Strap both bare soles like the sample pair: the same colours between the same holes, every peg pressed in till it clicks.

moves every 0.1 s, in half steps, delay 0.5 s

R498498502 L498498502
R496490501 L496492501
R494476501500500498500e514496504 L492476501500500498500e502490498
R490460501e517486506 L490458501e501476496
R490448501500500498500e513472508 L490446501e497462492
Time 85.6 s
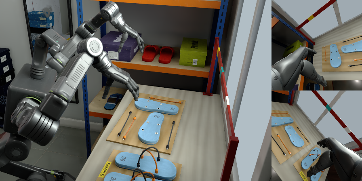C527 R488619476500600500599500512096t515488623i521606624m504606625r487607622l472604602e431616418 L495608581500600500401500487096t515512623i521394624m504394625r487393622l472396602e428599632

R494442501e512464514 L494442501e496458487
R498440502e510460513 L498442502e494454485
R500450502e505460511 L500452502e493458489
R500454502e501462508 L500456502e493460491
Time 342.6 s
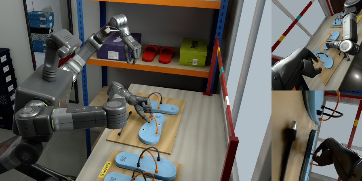C527 R521677527541550424590491543000t515537624i516559625m507545563r490543556l478542550e483641476 L496626586501600499424501564010t515471625i515436625m506456574r490460566l479461559e437621651

R498500498
R498504498
R498506498
hold
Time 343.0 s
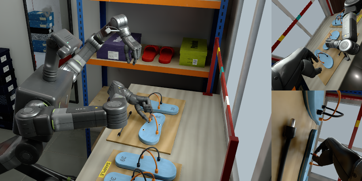C527 R521676527540550423590496544000t517537624i516558625m507545563r490543556l478542550e483640476 L497626586501600499424501564010t515471625i515436625m506456574r490460566l479461559e437622651

hold
R498502498
hold
hold
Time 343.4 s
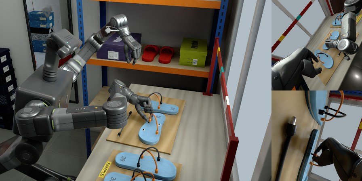C527 R521677526538550422590501544000t515537624i516558625m507545563r490543556l478542550e483640475 L496626586501600499424501564010t515471625i515436625m506456574r490460566l479461559e437621651

R498496498
R498492498
R496492499
R494494503500500498500
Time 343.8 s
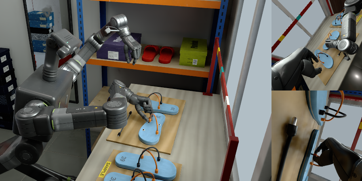C527 R521677527538550422590501544000t515537624i516558625m507545563r490543556l478542550e483640475 L496626586501600499424501564010t515471625i515436625m506456574r490460566l479461559e437621651

R493496505
R493498505502500496500
R496500501
R496502499
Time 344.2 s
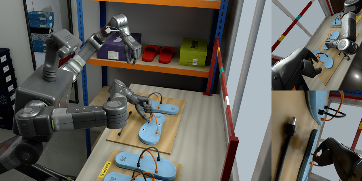C527 R521677526538550422590501544000t515537624i516558625m507545563r490543556l478542550e483640475 L497626586501600499424501564010t515471625i515436625m506456574r490460566l479461559e437621651

R498504498
R498506498
hold
hold
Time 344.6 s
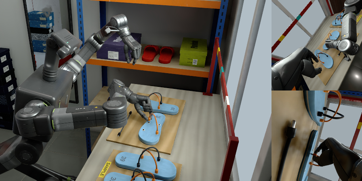C527 R520676528539550423590499544000t515537624i516558625m507545563r490543556l478542550e483640476 L496626586501600499424501564010t515471625i515436625m506456574r490460566l479461559e437621651

R498500498
hold
hold
R498502498500500498500t502516494i503482493l501500501
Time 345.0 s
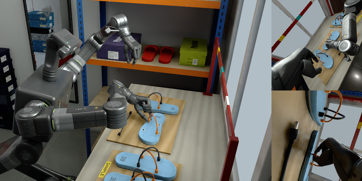C527 R520677528539550423590499544000t515537624i516558625m507545563r490543556l478542550e483641476 L496626586501600499424501564010t515471625i515436625m506456574r490460566l479461559e437621651

R496504498502500496500t503521492i504477490
R496504498503500494500
R497506496503500494500
R497506496502500496500
